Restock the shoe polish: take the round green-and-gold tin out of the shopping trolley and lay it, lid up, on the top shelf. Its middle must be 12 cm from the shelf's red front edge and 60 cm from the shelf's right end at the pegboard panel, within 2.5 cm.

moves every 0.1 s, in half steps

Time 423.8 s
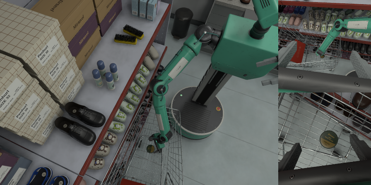C562 R531876329461591487467499594100e535756395 L627662356419558505525527593110e718695307

R502544500e507550497 L502546502e500550498
R502540500e504546499 L502540502e500548500
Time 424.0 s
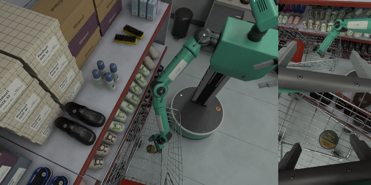C562 R531882329461591487467499594100e536761395 L627668356419558505525526593110e718700307

R502540502e502544498 L502540502e500548500
R502542502e502546498 L502542502e500550500
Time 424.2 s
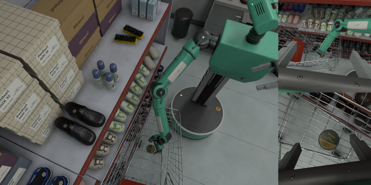C562 R531886329461591487467499594100e536765395 L627672356418558505525527593110e718704307

R502544502e504550499 L502546502e500552498
R500540500e504546499 L502542502e500548500
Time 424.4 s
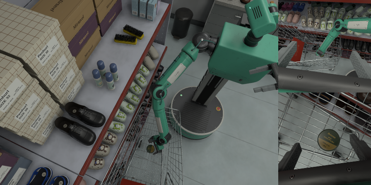C562 R531891329461591487467499594100e536770395 L627677356419558505525527593110e718709307

R500540502e504546499 L502542502e500548500
R500538502e502544498 L502540502e500546500
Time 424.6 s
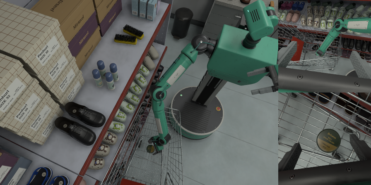C562 R531895329461591487467499594100e536775395 L627681356419558505525526593110e718714307

R502534502e498540500 L502534502e498542500
R502522500e496532499 L502524502e496532501
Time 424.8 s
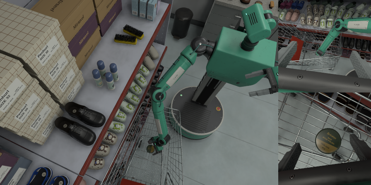C562 R531900329461591487467499594100e535779395 L627686356419558505525526593110e718718307

R502512500e500518498 L501512504
hold
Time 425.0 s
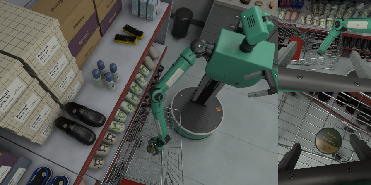C562 R531901329461591487467499594100e534781395 L627687356419558505525526593110e717720307

R500498502
hold
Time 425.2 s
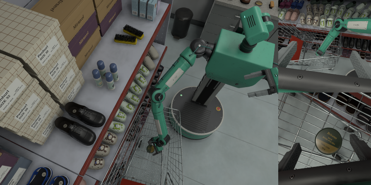C562 R531901329461591487467500594100e534781395 L627687356419558505525527593110e717720307

hold
hold
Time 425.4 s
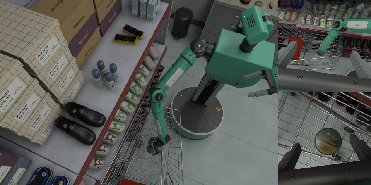C562 R531901329461591487467499594100e534781395 L627687356419558505525526593110e717720307

R502516502
R499536504
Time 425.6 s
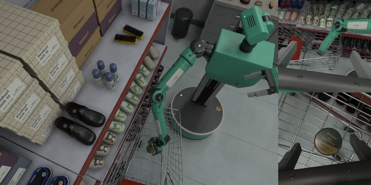C562 R531904329461591487467499594100e535782395 L627687356419558505525526593110e717720307

R498548508498502498500
R496548507
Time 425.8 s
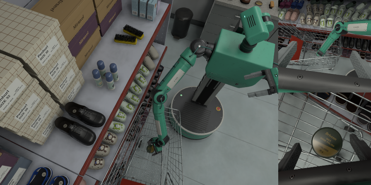C562 R530909330462591487468500595100e538786395 L627687356419558505525526593110e717720307

R499540506
R501530504
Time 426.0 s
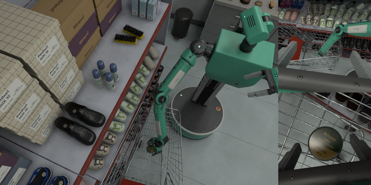C562 R530913330462592487468500595100e541790395 L627687356419558505525526593110e717720307

hold
R502504502
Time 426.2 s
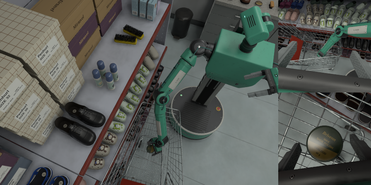C562 R531915330462591487468500595100e543791395 L627687356419558505525526593110e717720307

hold
hold
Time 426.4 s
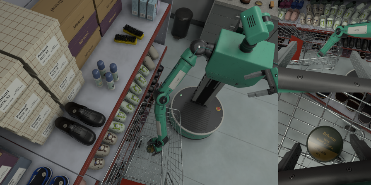C562 R530915330462591487468500595100e543792395 L627687356419558505525526593110e717720307

R500496502500500500467
hold
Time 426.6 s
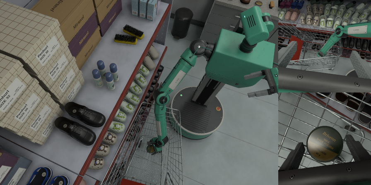C562 R530915330462591487468500595086e543791395 L627687356419558505525526593110e717720307

hold
hold
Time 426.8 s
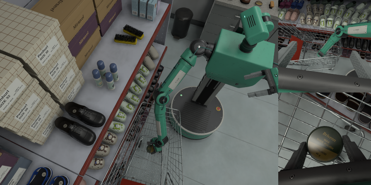C562 R530915330462592487468500595072e543791395 L627687356419558505525526593110e717720307

hold
R502498502500500500493
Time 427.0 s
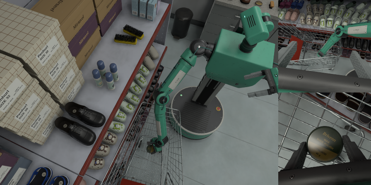C562 R530915330462592487468500595072e543791395 L627687356419558505525526593110e717720307

R502498502500500500504
L502498502
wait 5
R500500500
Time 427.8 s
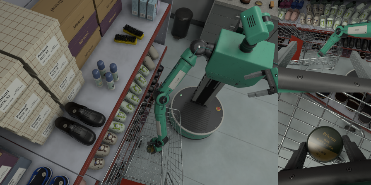C562 R530915330462592487468500595072e543791395 L627687356419558505525526593110e717720307

hold
hold
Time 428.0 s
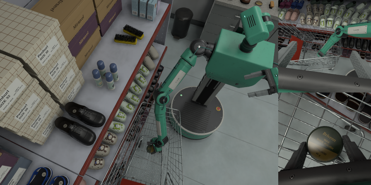C562 R530915330462592487468500595072e543791395 L628687356418558505525527593110e717720307

hold
R502498502 L502498502
R502492502e507496495 L502492502e500496500
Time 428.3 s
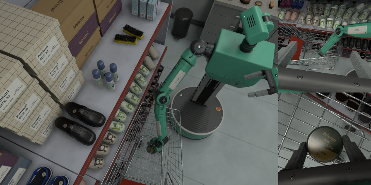C562 R530915330462592487468500595072e543791395 L628687356419558505525526593110e717720307

R500482502e509486496 L502482502e500488500
R500470500e509476496 L502472502e500478500
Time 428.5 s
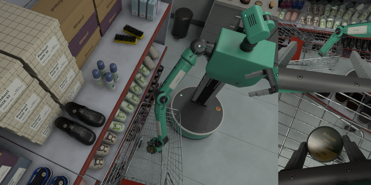C562 R530912330462592487468500595072e543790395 L627685356419558505525526593110e717718307

R502464500e507470497 L501464504e500470500
R502456500e502464498 L501456504e500464500
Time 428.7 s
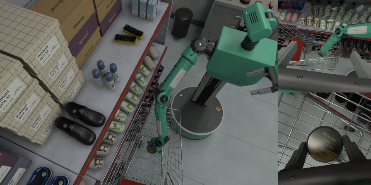C562 R530909330462592487468500595072e544786395 L627681356418558505525526593110e717715307

R502448502e496456499 L502450502e500458500
R500446502e496454499 L502448502e500458500
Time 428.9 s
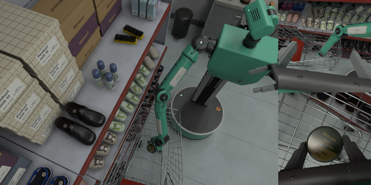C562 R530903330462592487468500595072e543781395 L628675356419558505525526593110e717710307

R502450502e500458500 L502452502e498460500
R502454502e504462499 L502456502e500464500
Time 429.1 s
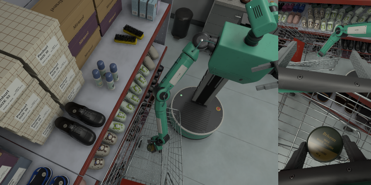C562 R530898330462592487468500595072e542776395 L628670356419558505525527593110e717705307

R502456502e507462497 L502458502e500464498
R502456502e507462497 L502458502e500464498
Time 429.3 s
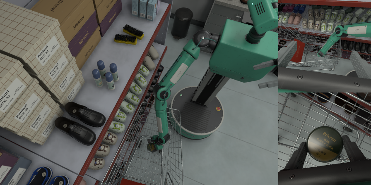C562 R530894330462592487468500595072e542771395 L628666356419558505525526593110e717700307

R502454500e507460497 L502456502e500462500
R500452502e504460499 L502454502e500460500
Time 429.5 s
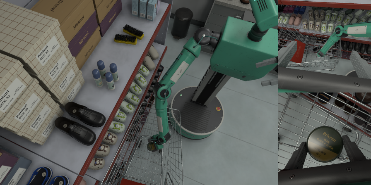C562 R530889330462592487468500595072e542767395 L627661356419558505525526593110e717695307

R500452502e504458499 L502454502e500460500
R502454502e507462497 L502456502e500462498
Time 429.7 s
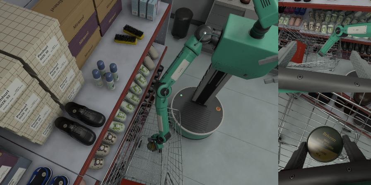C562 R530885330462592487468500595072e542762395 L627657356419558505525526593110e717691307

R502454500e507460497 L501456504e500462500
R502456502e507462497 L502456502e500464498
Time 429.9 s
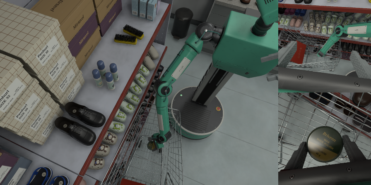C562 R530879330462592487468500595072e542757395 L627652356419558505525526593110e717686307

R502454502e504460499 L502456502e500462500
R502452502e504460499 L502454502e500460500
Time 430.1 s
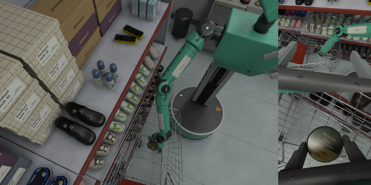C562 R530875330462592487468500595072e542753395 L627647356419558505525526593110e717681307

R500450502e504458499 L501452504e500460500
R500452502e507458497 L503454505e500460500
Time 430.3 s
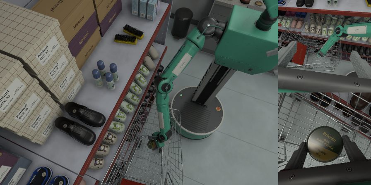C562 R530870330462592487468500595072e542748395 L627642356419558505525526593110e717676307

R502454502e507460497 L503456503e502462498
R502456500e507462497 L502456502e502462498
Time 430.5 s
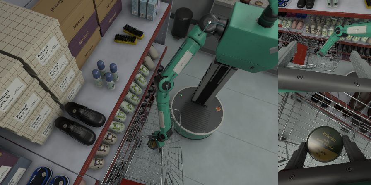C562 R530865330462592487468500595072e542743395 L628637356419558505525526593110e717672307

R502456502e507464497 L502456502e500464500
R502454502e507460497 L502456502e500462500
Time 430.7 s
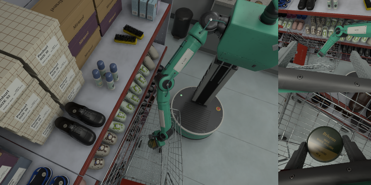C562 R530861330462592487468500595072e542739395 L628633356419558505525526593110e717667307

R502452502e504458499 L502454502e500460500
R502454502e507462497 L501456504e500462500
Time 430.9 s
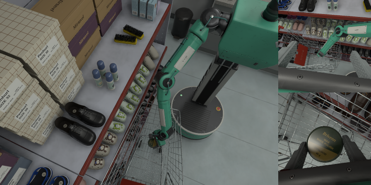C562 R530856330462592487468500595072e542734395 L627628356419558505525526593110e717662307

R502454502e507462497 L501456504e500462500
R502454502e507462497 L502456502e500464498
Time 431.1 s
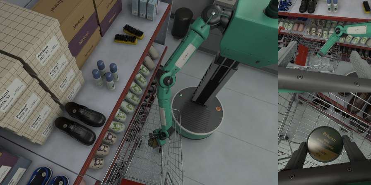C562 R530851330462592487468500595072e542729395 L627624356419558505525526593110e717658307

R502458502e511464498 L502460502e502466498
R500466502e517470497 L503468503e502472498
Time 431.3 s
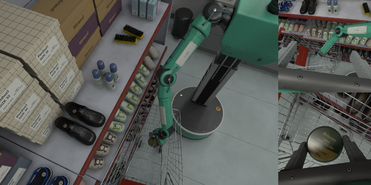C562 R530848330462592487468500595072e542725395 L627620356419558505525526593110e717653307

R502474502e515480497 L503476503e502480498
R502484502 L503484503
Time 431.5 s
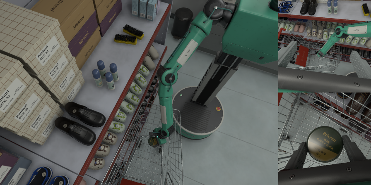C562 R530845330462592487468500595072e544722395 L628618356419558505525527593110e717651307

hold
hold
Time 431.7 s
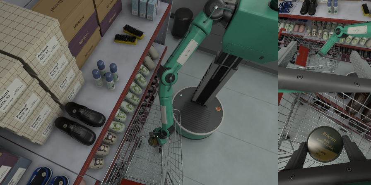C562 R531845330462592487468500595072e544722395 L628617356419558505525526593110e717650307

hold
hold
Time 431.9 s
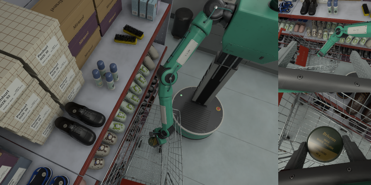C562 R530845330462592487468500595072e544722395 L627617356419558505525526593110e717650307

R500474508 L501498504
R500452520
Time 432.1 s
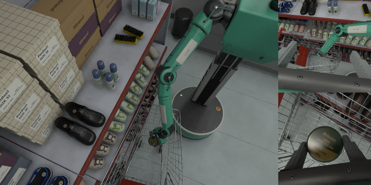C562 R530842331462591487468500595072e542720395 L628617356418558505525526593110e717650307

R498434540
R497426561
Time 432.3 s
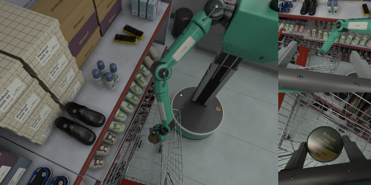C562 R530835335462591486468500595072e534714398 L627617356418558505525526593110e717650307

R494422574500502500500e423434545
R495424583e430436551
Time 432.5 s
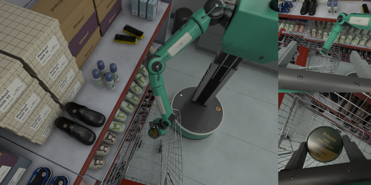C562 R529827344462591486468501595072e525707403 L627617356418558505525527593110e717650307

R496426587e435442558
R495430589e441448565
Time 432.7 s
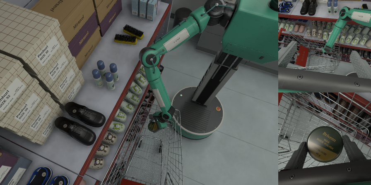C562 R529819353462591487468501595072e518700410 L627617356419558505525526593110e717650307

R493432591e447448568
R493432591
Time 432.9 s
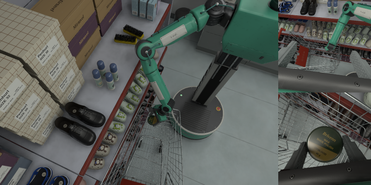C562 R528812362462591487468501595072e512695418 L627617356419558505525526593110e717650307

R493432591502502500500
R493432589
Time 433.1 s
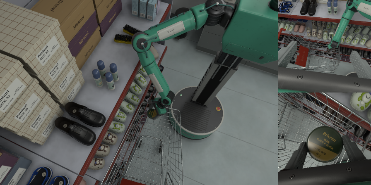C562 R527805371462592487469500595072e507690427 L627617356419558505525526593110e717650307

R493432589500502500500e469468598
R494430587500502500500e473468607
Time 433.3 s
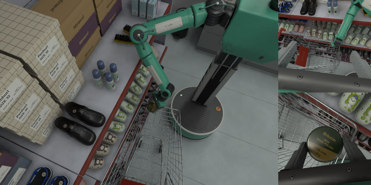C562 R527798381462592487470501595072e504686437 L627617356419558505525526593110e717650307

R492428586500504500500e483466601
R491424580500504502500e485454597
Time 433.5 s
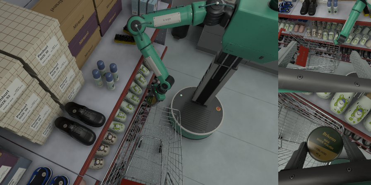C562 R525790390462591488471501596072e501682449 L627617356419558505525526593110e717650307

R492418574502504502500
R492412566502506500500
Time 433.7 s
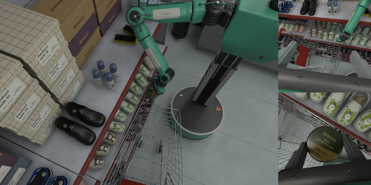C562 R525781397461591488472500596072e501677460 L627617356419558505525526593110e717650307

R489404553500508500500
R486398538500510500500
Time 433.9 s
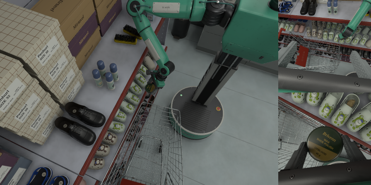C562 R523771402461591489475501597072e501673472 L627617356419558505525526593110e717650307

R486394517500510500500
R485392501502510500500
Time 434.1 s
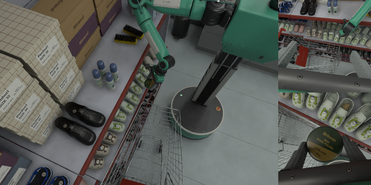C562 R521760404461592491479501598072e503670481 L627617356419558505525527593110e717650307

R484390488502510500500
R484390486500508500500
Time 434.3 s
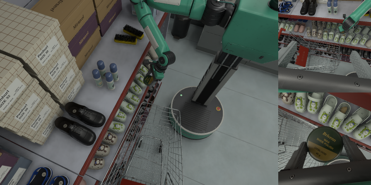C562 R519748402461592493482500598072e504668485 L627617356419558505525526593110e717651307

R481392492500506502500
R475394503500504502500
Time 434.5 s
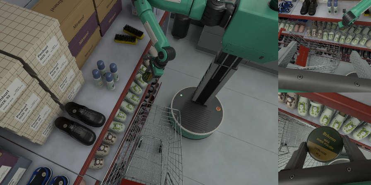C562 R517737401460591493484500599072e506667489 L627617356419558505525526593110e717651307

R465400519
R454410533500502500500
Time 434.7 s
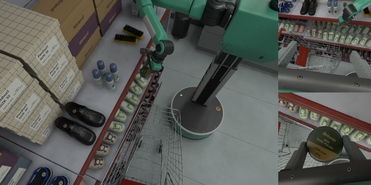C562 R512727404460591493484500599072e508666494 L627617356419558505525526593110e717650307

R440434553e535516575 Le500504498
R431458565e545526585
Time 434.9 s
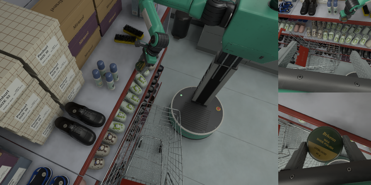C562 R505721410460592494485500599072e512667503 L627617356419558505525526593110e717650307

R427482572
R426500578
